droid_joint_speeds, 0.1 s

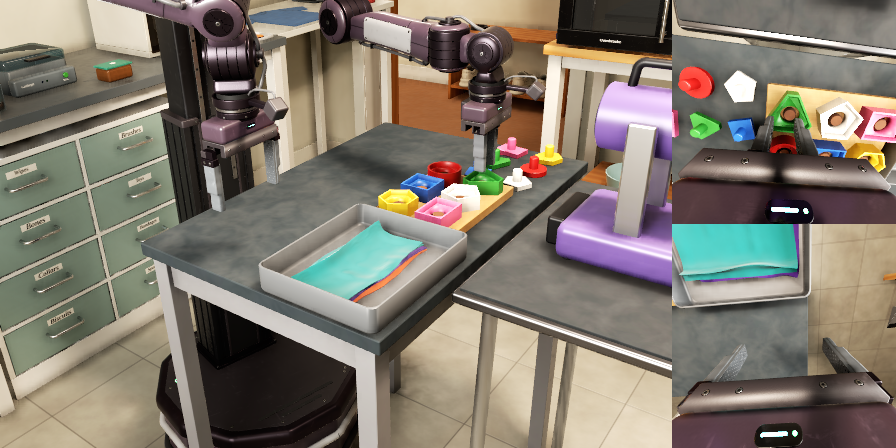R joints 65 47 -91 101 -74 -20 126, 417 -197 135, 0 0 -100, 26 -97 0, 110. L joints 8 1 2 83 19 -91 -5, 491 265 73, 0 0 -100, 28 -96 0, 29. Torso joints 907. Base. Camera 1307 -673 570, -72 52 -45, 60 80 -5

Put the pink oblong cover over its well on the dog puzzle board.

[0.00, 0.00, 0.00, 0.00, 0.00, 0.00, 0.00, 0.00, -0.13, 0.04, 0.18, 0.20, 0.06, -0.07, 0.01, 0.74, 0.000, 0.000, 0.000, 0.00]
